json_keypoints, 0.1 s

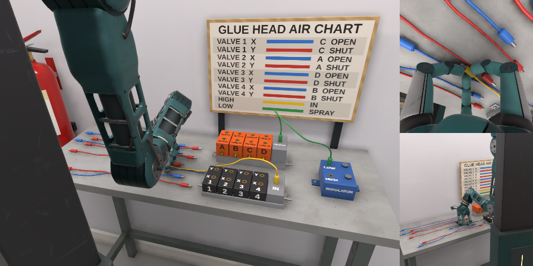R 349 162 0, 5 1 -100, 37 -93 1, 12, tips 0 -13 135, 15 9 136, -11 6 135. Base. Camera -194 -362 534, 72 50 -48, 54 -84 -5
{"arm": {"points": [343.7, 160.9, 120.0, 343.2, 177.1, 0.0, 355.3, 147.1, 0.3], "thumb": [0.0, -13.3, 135.0], "index": [15.1, 8.7, 136.4], "middle": [-11.1, 6.4, 134.7]}, "base": [0.0, 0.0, 0.000]}

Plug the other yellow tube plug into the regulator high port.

{"arm": {"points": [342.2, 160.1, 126.2, 344.6, 171.7, 6.4, 351.3, 152.8, 6.3], "thumb": [0.0, -7.7, 131.1], "index": [1.9, 0.6, 127.2], "middle": [-1.2, 1.0, 127.3]}}
